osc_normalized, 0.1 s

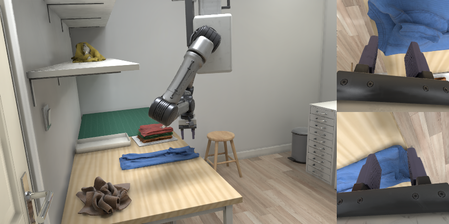R 143 -75 112, 1 0 -100, -100 0 -1, 45. L 142 65 113, 0 0 -100, 100 0 0, 46. Base. Camera 152 1510 576, 6 -97 -22, -100 -5 -6

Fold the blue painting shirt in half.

[0.000, 0.000, 0.000, 0.000, 0.000, 0.000, 0.04, 0.000, 0.000, 0.000, 0.000, 0.000, 0.000, 0.03, 0.000, 0.000, 0.067]
